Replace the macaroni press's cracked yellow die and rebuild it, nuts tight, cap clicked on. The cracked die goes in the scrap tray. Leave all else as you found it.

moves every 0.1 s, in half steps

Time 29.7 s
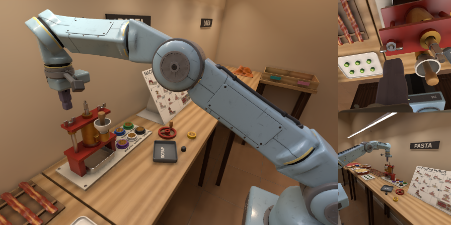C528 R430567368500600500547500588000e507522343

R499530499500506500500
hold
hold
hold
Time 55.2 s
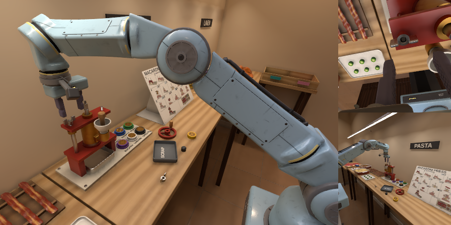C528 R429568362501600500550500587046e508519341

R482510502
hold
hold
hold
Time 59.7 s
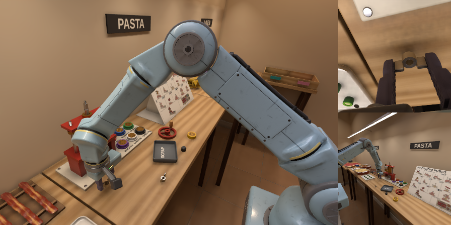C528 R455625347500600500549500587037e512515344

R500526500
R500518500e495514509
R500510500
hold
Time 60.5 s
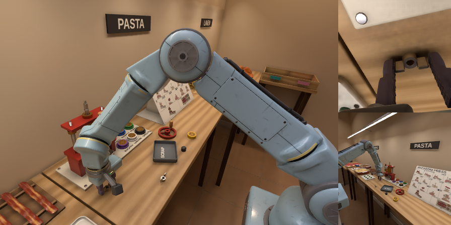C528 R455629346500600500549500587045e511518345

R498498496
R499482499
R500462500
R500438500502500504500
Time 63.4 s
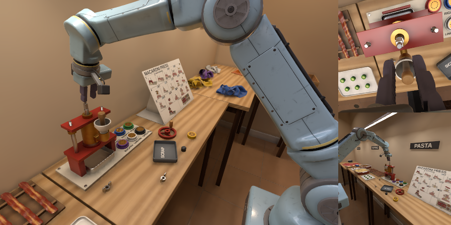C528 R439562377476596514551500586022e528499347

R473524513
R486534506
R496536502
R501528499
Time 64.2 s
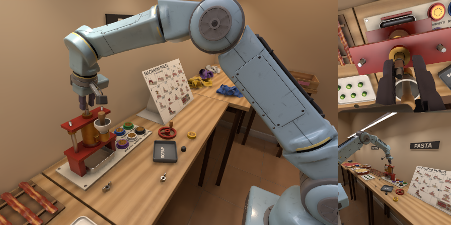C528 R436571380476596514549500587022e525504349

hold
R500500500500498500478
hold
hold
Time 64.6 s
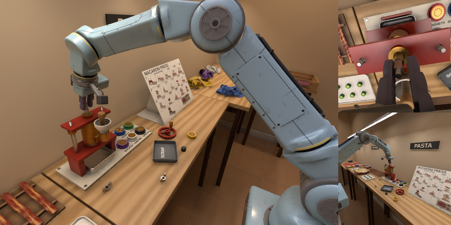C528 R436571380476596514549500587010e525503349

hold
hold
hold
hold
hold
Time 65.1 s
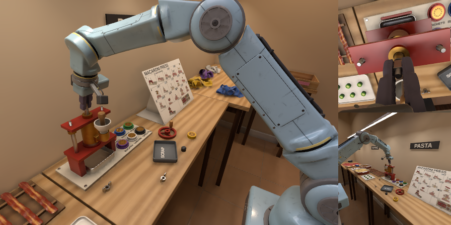C528 R436571380476596514549500587009e525503349

R500482500
R500466500
R501448501
R501442501
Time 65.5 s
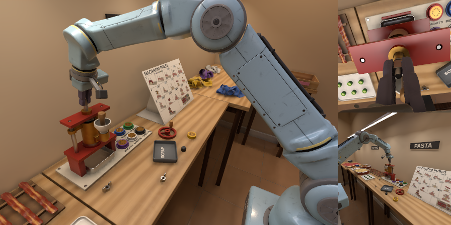C528 R436565380476596513549500587009e525503349

R500436500
R500440497
R500440497
R500444497
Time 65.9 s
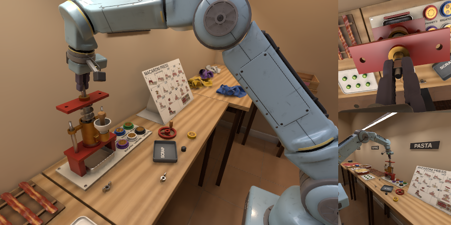C528 R436553380476596513548500587009e526501347

R498450487
R501458473
R512468450
R524478432
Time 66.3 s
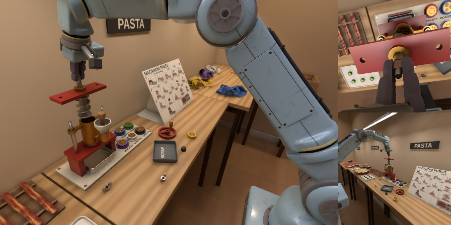C528 R437545374476596513548500587009e527498343

R539488421
R549498420
R558506422
R565510424
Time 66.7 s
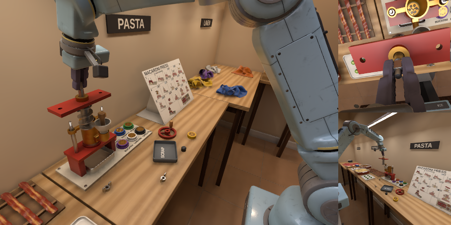C528 R446545357476596513549500587009e539487334

R568518432
R569524436
R571530443
R572538453
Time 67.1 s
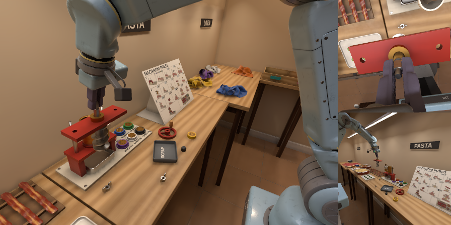C528 R461551343475596513549500587009e552478327

R566548469
R553554482
R535558492
R520564500
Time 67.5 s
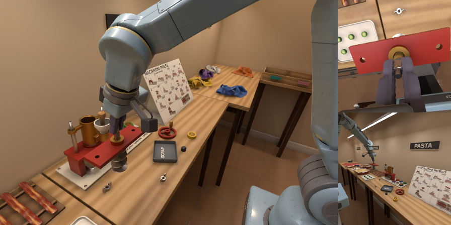C528 R472563338475596513549501587009e557476324

R507574501e469514518
R501584501
R500588500
R501588499
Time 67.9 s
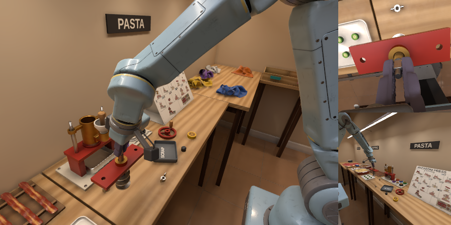C528 R473582338475596513549501587009e548480327

R501582499
R503568500
R503548500
R501528499
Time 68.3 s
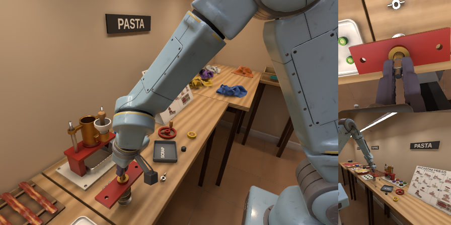C528 R473598338476596513549500587009e538485328

R500518500
R500512500
R500506500
hold
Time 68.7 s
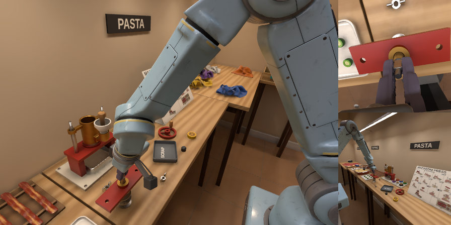C528 R473600338476596513549500587009e536487327

hold
R501506499500500500513
R500506497
R498506496
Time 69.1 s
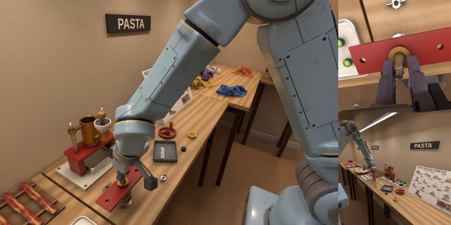C528 R473601338476596513549500587022e535487327

R497498494
R497480497
R500460500
R501448501
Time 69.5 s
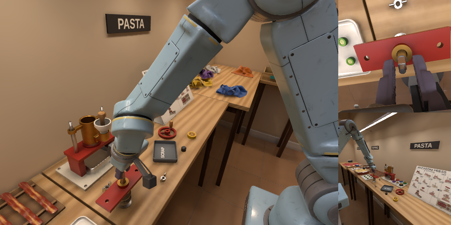C528 R473597337476596513549500587023e538485327

R500442500500498500500
R499442501500486497500
R499446504503474494500
R492450512503468494500
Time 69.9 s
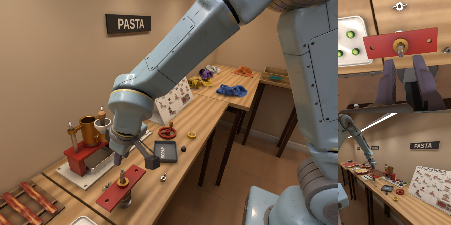C528 R473585338476596512540499592023e546481329

R486450520501466493540
R482454530501464493540
R480460536501462493539
R477466539501464493500
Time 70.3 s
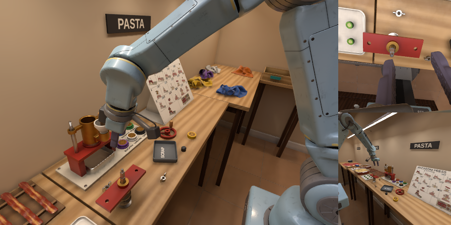C528 R469575344479597507514496599051e549481335

R474468542501464493500
R473472543501462493500
R474474544501462493500
R473478546503464494500
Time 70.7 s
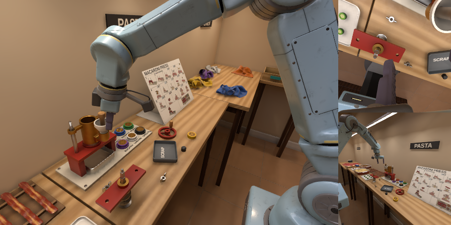C528 R463568353483598503486495599065e547485342

R473480546503464494500e480528541
R471482547503464491500
R471484550501464493500
R473486549501464493500
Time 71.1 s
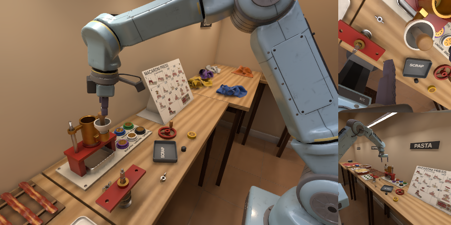C528 R457564363488599500459495591065e542491351

R473490549503464494500
R470494549503464494500
R469498550501464493500
R471506550501464493500
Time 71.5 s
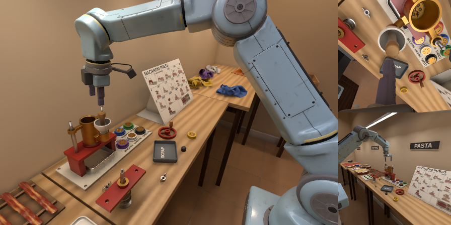C528 R451562374493600499436496577065e534500357

R473518549503464494500
R480532536503464494500
R485540524501466493500
R493538513503474494500
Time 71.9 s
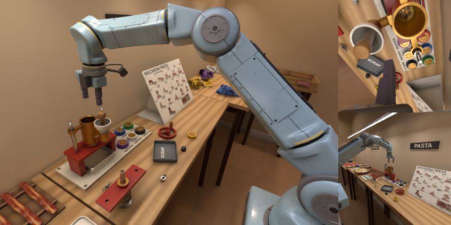C528 R447569382498600499418499557065e526510361

R499528504503482497500
R501514501501490499500
hold
hold
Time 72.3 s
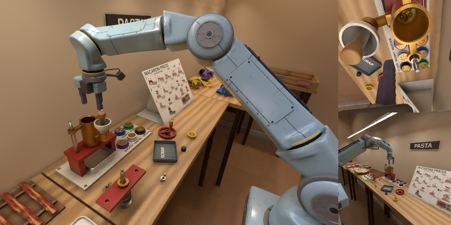C528 R447573383500600500413500550065e525512362

hold
R490510482
R482524466
R484542468500498500500
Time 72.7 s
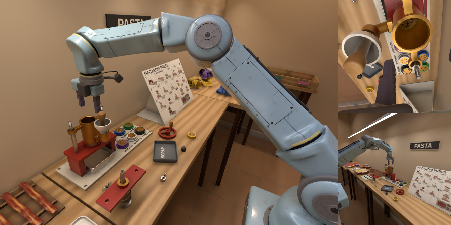C528 R445575380500600500413500550065e524512360

R491552483
R497546494
R497532497
R497516500
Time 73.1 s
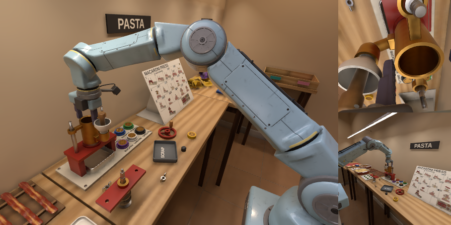C528 R443584377500600500413500549065e522515361

R497506503
hold
R499500501500500500460
R499500501500500500460
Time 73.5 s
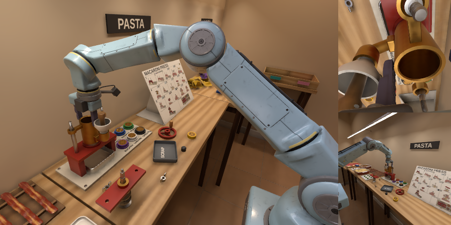C528 R443585377500600500413500549062e521516361

R499500501500500500460
R499500501500500500460
R499500501500500500490
R499500501500500500490
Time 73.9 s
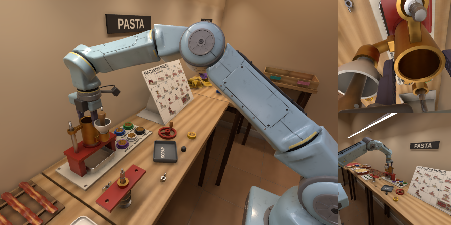C528 R443585377500600500413500549056e521516361

R499500501500500500490
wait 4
R499484501
R499468501
R499448501
R500440500
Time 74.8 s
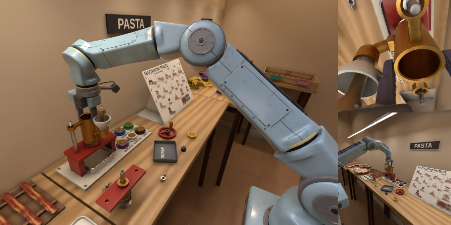C528 R443580377501600500413501549056e521515360

R501444499
R507452498
R523466499e527474506
R541482498e543464513
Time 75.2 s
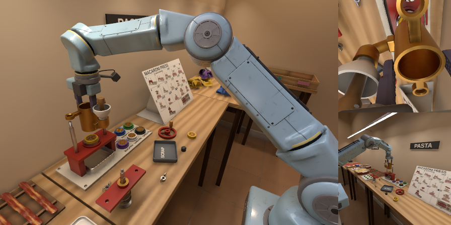C528 R445571377500600500413500549056e524510359

R559494496e554454510
R571496493e562448504
R575496494
R578500494
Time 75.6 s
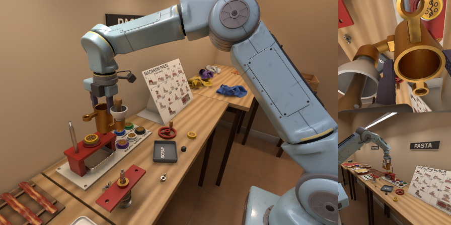C528 R459572376500600500413500549056e537500361

R578504494
R575504494500498500500
R568510496
R559514496
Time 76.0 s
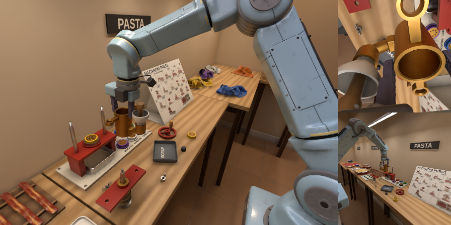C528 R475574375500600500413500549056e550492360

R540520496
R523526497
R508540500
R503552500
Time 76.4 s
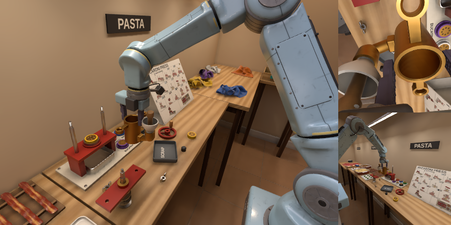C528 R481581374500600500413500549056e552491361

R500562500
R500568500
R500570500
R501570499
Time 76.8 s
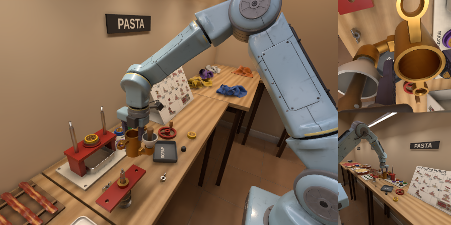C528 R481597375500600500413500549056e546497365

R501562499
R501552499
R500538500
R500526500
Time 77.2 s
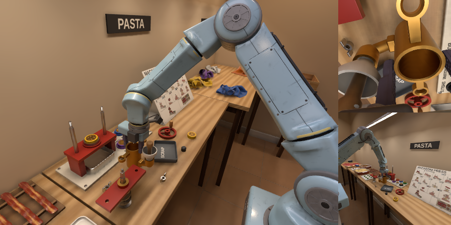C528 R481610374500600500413500549056e541503368

R500516500
R500510500
R500504500
hold
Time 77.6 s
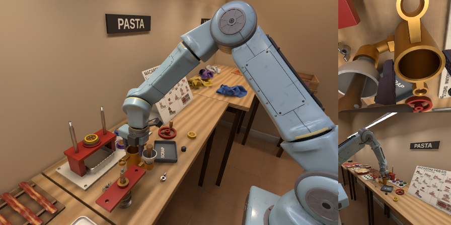C528 R481613374500600500413500549056e540504369

hold
R501506499500500500510
R501506499500500500509
R501504499
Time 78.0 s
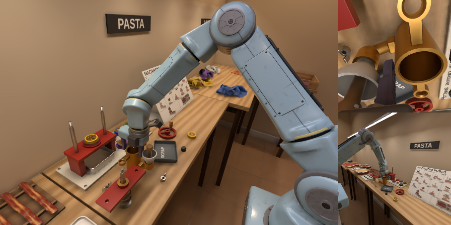C528 R481614374500600500413500549065e539505369

R503498500
R503480500
R499462499
R490450488
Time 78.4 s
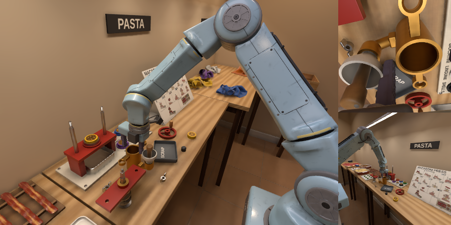C528 R481608374500600500413500549065e541503368

R477448478500500500488e507482484
R447454474
R420462479500502500500
R402474490
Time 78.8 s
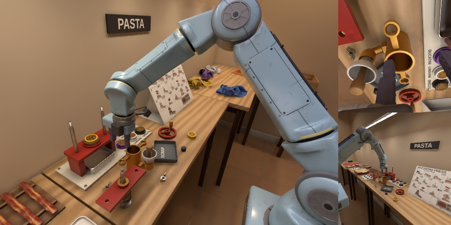C528 R468599369500600500413500550053e538502364

R398482505
R397490524
R405498536
R430504544
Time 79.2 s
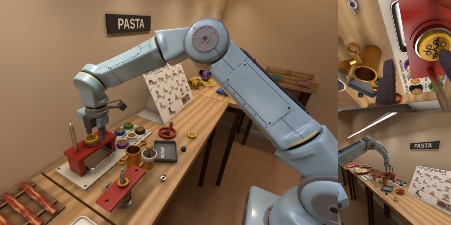C528 R447597375500600500413500549053e524514363

R459506543
R482504527499502501500
hold
R500500500501500501500
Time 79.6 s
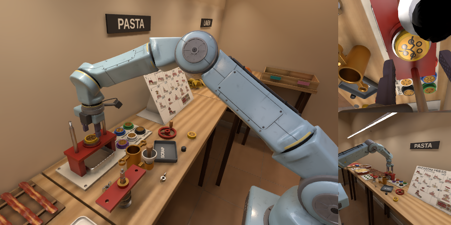C528 R444598379500600499413500550053e520521364

R500498500
R500502500
R497510494
R495516487
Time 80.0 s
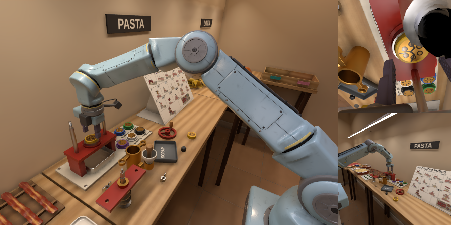C528 R443599378500600500413500550053e519521364

R496520490
R497518497
R494512503
R493504504
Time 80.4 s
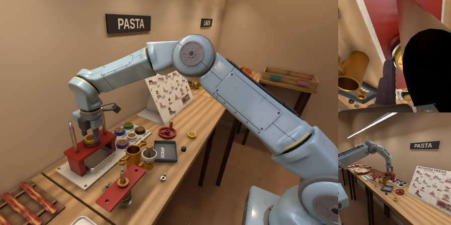C528 R442602378500600500413500550053e518523364

hold
hold
R499500499500500500460
R499500499500500500460
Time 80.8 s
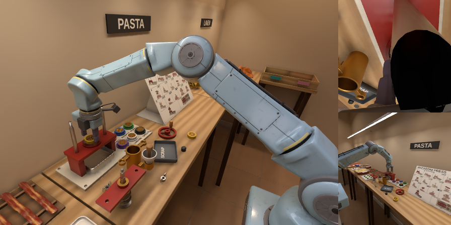C528 R442602378500600500413500550049e517523364

R500500500500500500460
R500500500500500500460
R500500500500500500490
R500500500500500500490
